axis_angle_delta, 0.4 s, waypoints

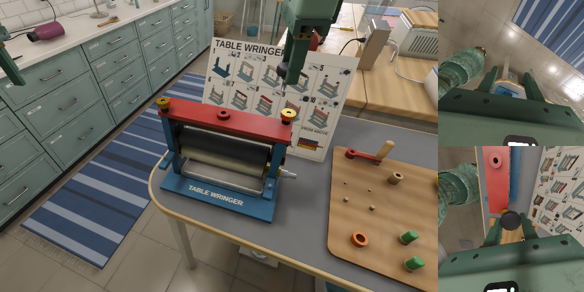R 546 -72 327, -1 -1 -100, 100 5 -1, 38. L 496 463 286, 0 1 -100, 100 5 0, 54. Base. Head 7 45. Camera 179 9 499, 70 8 -71, 12 -99 0

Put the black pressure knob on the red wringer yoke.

right position: -0.9 9.4 1.4; rotation: 0.02 0.00 1.00 29.4; gripper: 2.8
left position: 0.0 0.0 0.0; rotation: -0.99 -0.15 0.02 0.1
head: 0.1 0.0
